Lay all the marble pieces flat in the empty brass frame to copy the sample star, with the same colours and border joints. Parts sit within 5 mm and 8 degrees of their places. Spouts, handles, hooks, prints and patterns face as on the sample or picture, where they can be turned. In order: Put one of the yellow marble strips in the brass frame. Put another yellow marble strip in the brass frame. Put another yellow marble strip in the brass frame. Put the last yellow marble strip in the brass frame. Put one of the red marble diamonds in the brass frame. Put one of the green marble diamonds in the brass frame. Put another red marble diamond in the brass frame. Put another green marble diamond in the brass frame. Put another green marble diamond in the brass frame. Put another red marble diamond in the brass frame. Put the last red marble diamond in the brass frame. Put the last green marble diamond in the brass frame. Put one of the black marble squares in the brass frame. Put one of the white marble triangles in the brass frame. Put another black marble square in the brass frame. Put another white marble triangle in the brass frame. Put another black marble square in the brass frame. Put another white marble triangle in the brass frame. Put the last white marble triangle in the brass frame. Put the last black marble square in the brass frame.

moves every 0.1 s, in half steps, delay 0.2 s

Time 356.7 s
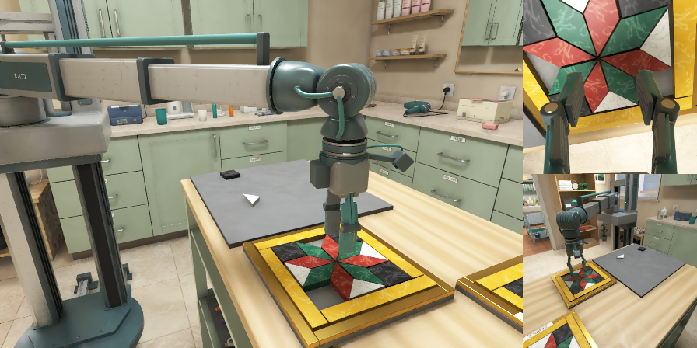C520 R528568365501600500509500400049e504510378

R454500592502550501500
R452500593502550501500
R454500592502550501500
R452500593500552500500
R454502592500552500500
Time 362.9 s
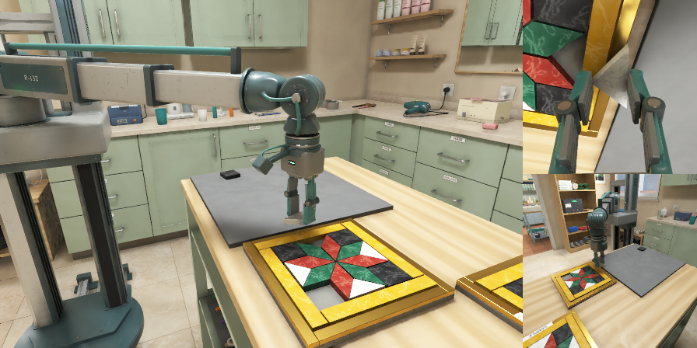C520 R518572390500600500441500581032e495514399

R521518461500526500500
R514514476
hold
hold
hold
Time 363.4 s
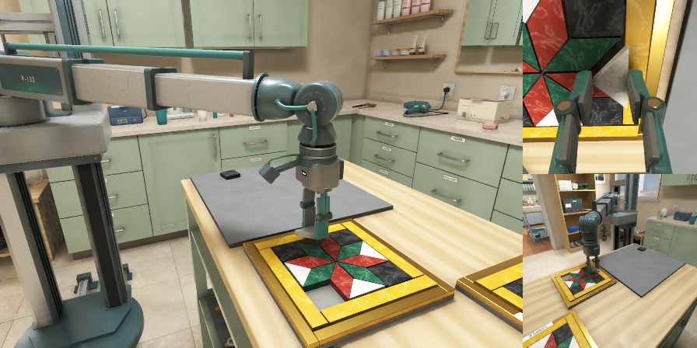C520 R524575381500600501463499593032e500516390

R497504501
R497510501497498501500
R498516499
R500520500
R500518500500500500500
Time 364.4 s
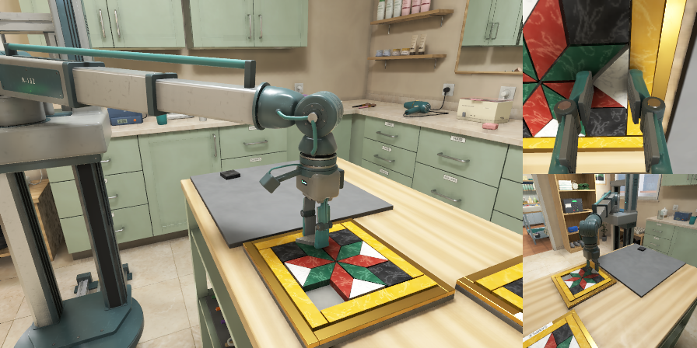C520 R523579381500600500463500593032e500520390

R500500500500500500510
R500500500500500500506
hold
hold
hold
hold
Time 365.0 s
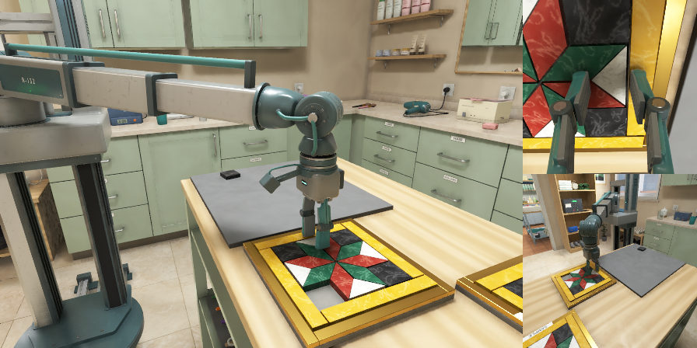C520 R523579381500600500463500593038e500520390

R499480502500500500526
R496460509
R483442537
R467440567500498500500
R452452598500496500500
R444470614500494500500
R440484623500494500500
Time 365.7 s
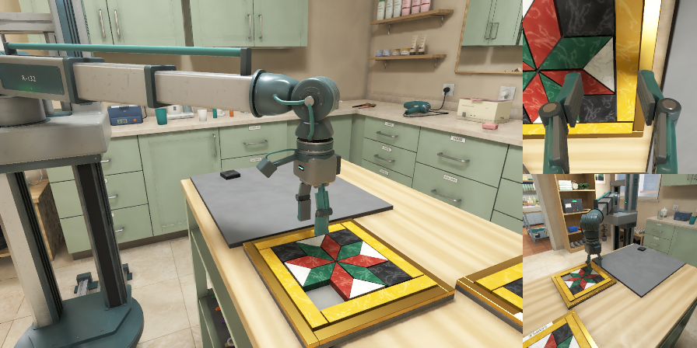C520 R520571387500600500462500593063e496512398

R437494624502494501500
R439498625502494501500
R439500625502494501500
R439500625500494500500
R438500627500494500500
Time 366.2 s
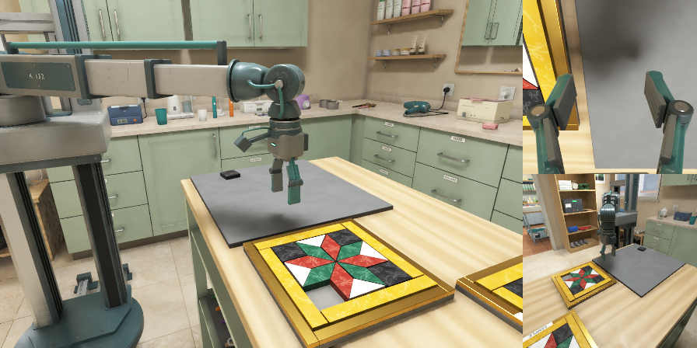C520 R508568411500600500458500591064e483510420

R439500625500494500500
R439500625502494501500
R439500625502494501500
R438500627502494501500
R438500627502494501500
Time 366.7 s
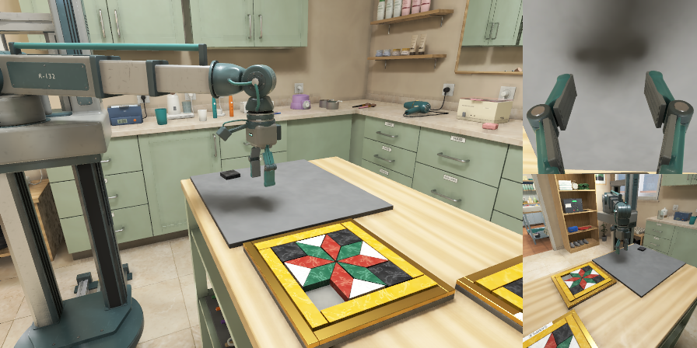C520 R496568436500600499454501589064e470510443

R439500625500494500500
R439500625500494500500
R439500625500494500500
R439504625502494501500
R440508619
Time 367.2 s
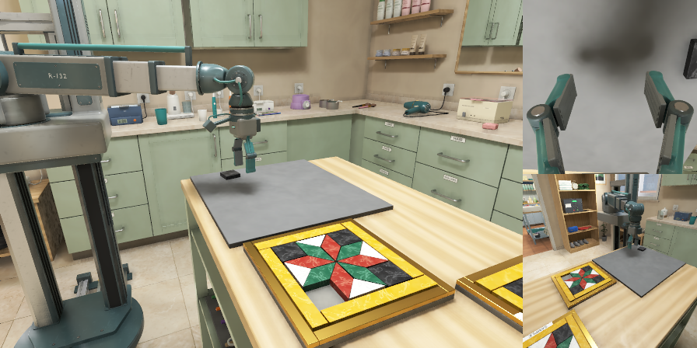C520 R484568461500600499451501587064e457510464

R452518598502496501500
R465524571
R481520540
hold
hold
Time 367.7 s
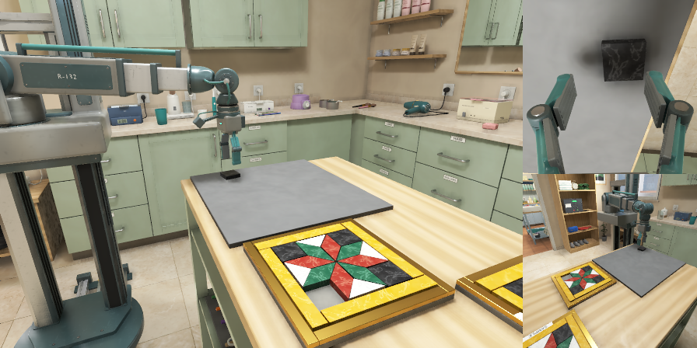C520 R473571482500600499448500586064e449512479

hold
hold
R500522500501500498500
R500542500
R499554502
R500550500
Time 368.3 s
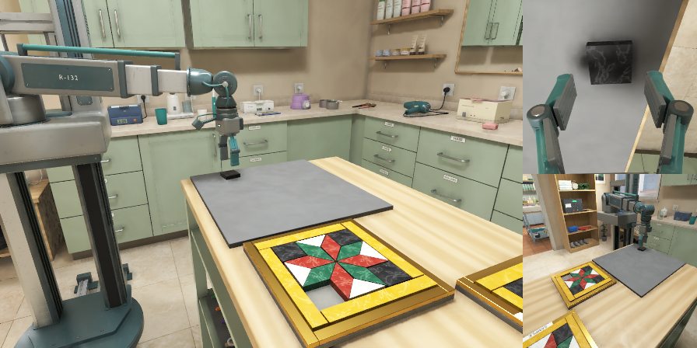C520 R473573483500600500448500586064e448515480

R500534500
R500518500
hold
hold
hold
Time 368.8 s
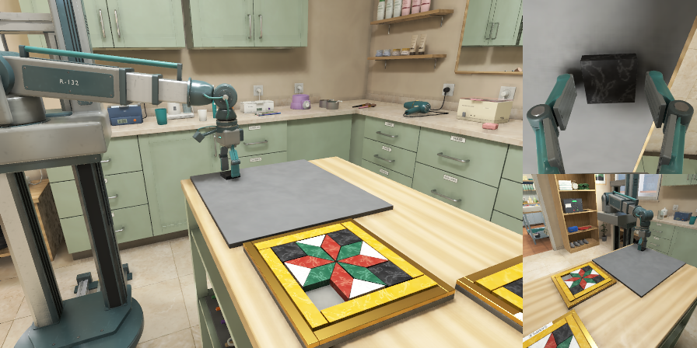C520 R473580483500600500448500586064e448520480

R500500500500500500476
hold
hold
hold
hold
hold
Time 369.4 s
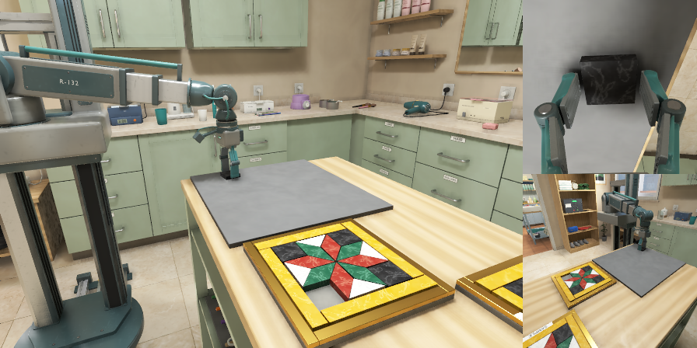C520 R473581483500600500448500586050e448520480

hold
hold
R501488498
R502468494
R511454469
R523454433
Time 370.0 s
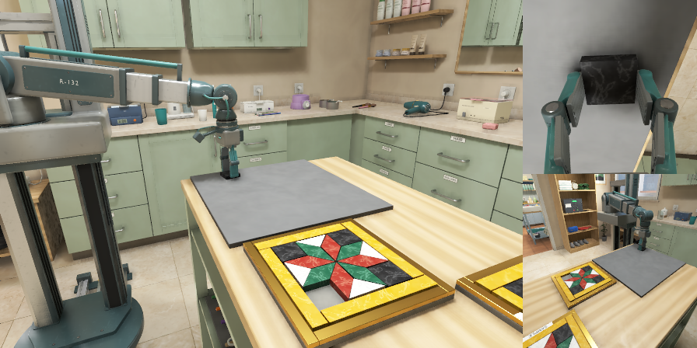C520 R473580483500600500448500586048e448520480

R537466397500502500500
R545480374500504500500
R547492363500504500500
R549496362500504500500
R549500362500504500500
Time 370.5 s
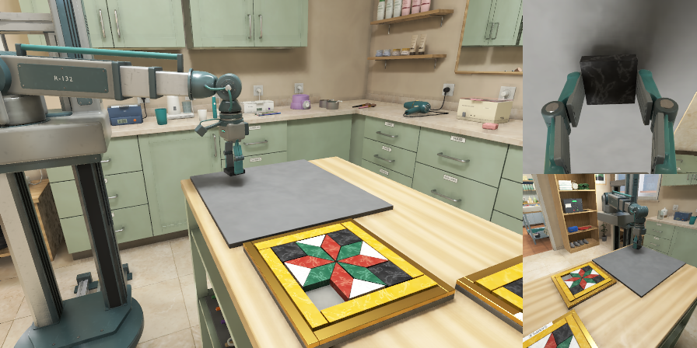C520 R479573467500600501449499586048e453514468

R549500362498506499500
R549500362498506499500
R550500360498506499500
R550500360
R549500362499504502500
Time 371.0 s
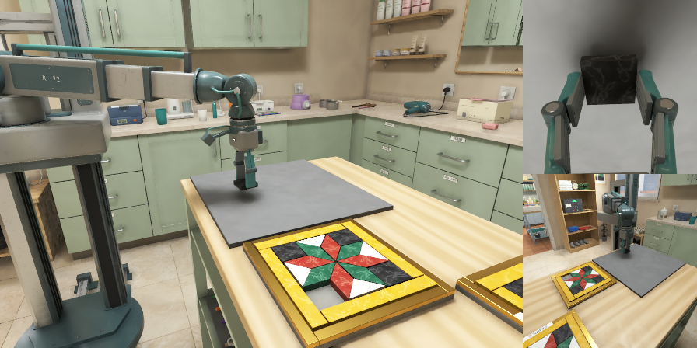C520 R489573437500600501453499588048e465514440

R549500362499504502500
R549500362497506501500
R549500362498506499500
R549500362498506499500
R549500362
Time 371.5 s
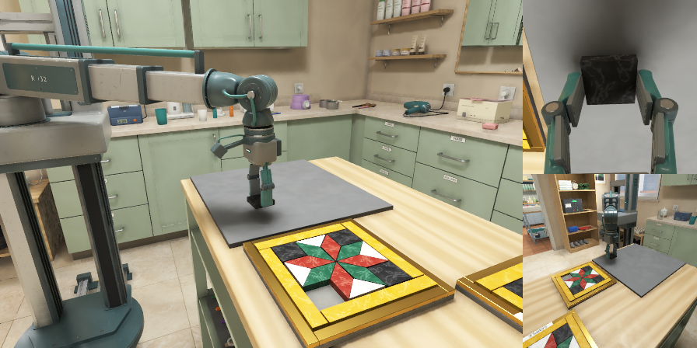C520 R499573409500600501456499590048e476514416

R549500362500506500500
R549500362
R549500362500506500500
R549500362
R549500362498506499500
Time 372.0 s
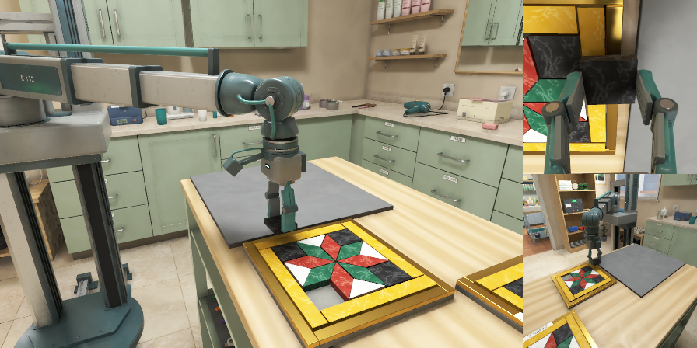C520 R508573384500600501459499591048e484514396

R549502362
R549504362498506499500
R544510376
R535516401
R522518435
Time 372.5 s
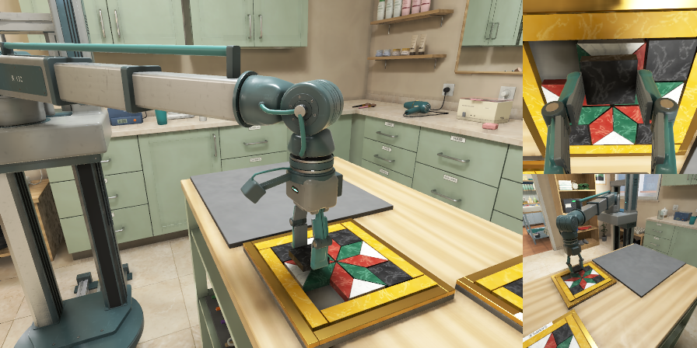C520 R519573354500600501462500593048e497515366

R510514466
hold
hold
hold
hold
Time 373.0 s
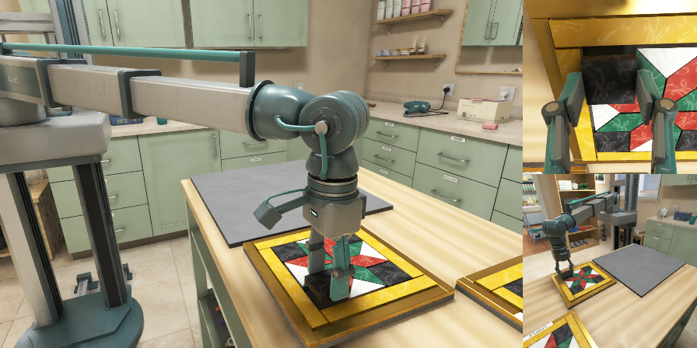C520 R522576345501600500462500593048e500517358

R498502499500502500500
R497506498
R498512496
R499516497
R500516500
R500512500
hold
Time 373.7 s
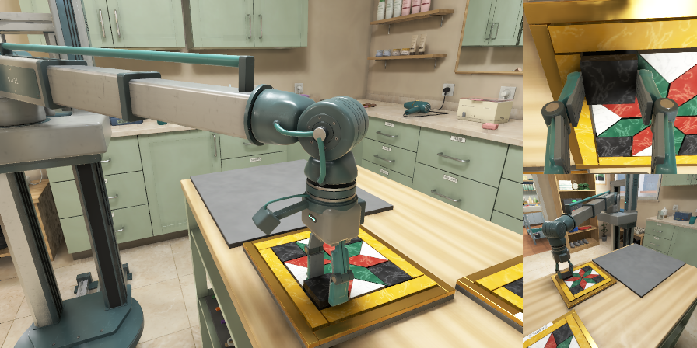C520 R522578345500600500463500593048e500519358

hold
hold
R500500500499500502510
R500500500499500502506
hold
hold
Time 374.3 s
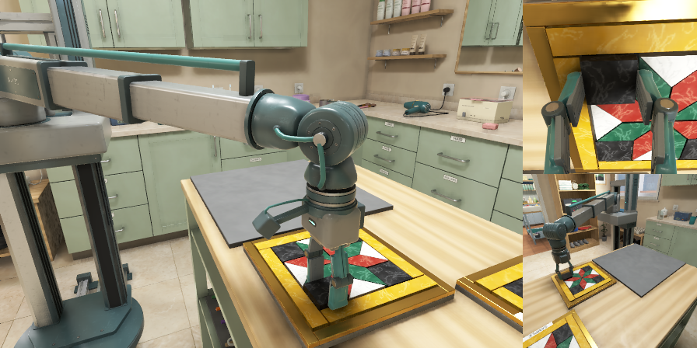C520 R521579345500600500463500593048e500520358

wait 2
R500484500
R500464500500500500540
R500432500500500500540
R500408500500500500540
R500392500500500500538
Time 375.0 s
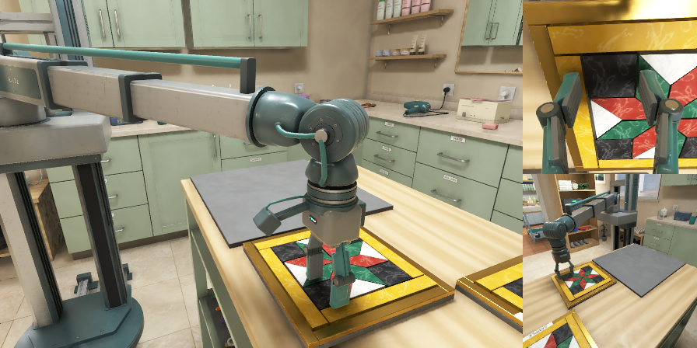C520 R522576345500600500463500593055e500516358

R500388500
R500402500
R500424500
R500454500
hold
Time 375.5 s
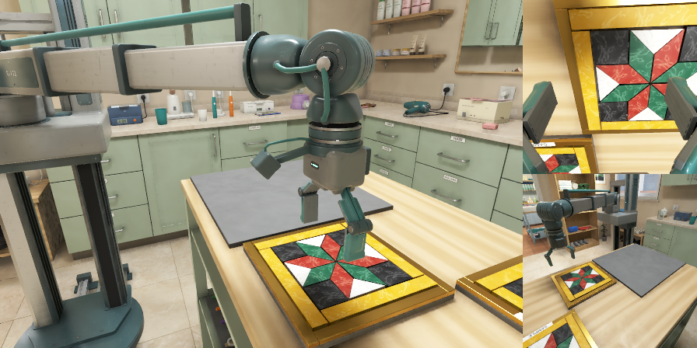C520 R522556345500600500463500593096e500498358

hold
hold
hold
hold
hold
